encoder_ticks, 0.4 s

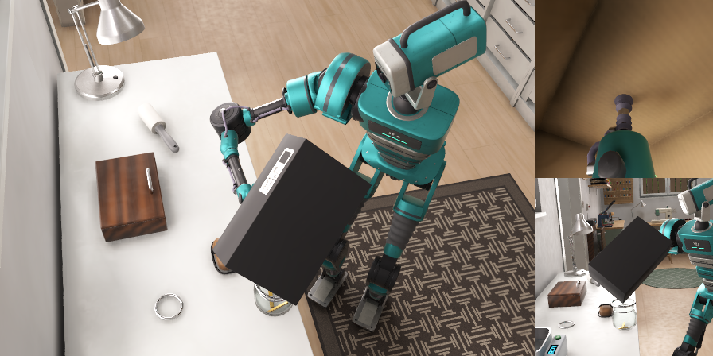R joints 76 53 -56 108 -120 -32 -87, 477 -78 340, 47 62 63, 50 40 -77, 0. Torso joints 402. Camera 1100 172 1269, -56 -30 -77, -51 86 3
2910,2647,1413,3275,677,1688,1054,0,402

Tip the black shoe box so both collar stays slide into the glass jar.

2916,2638,1416,3272,680,1698,1051,0,402
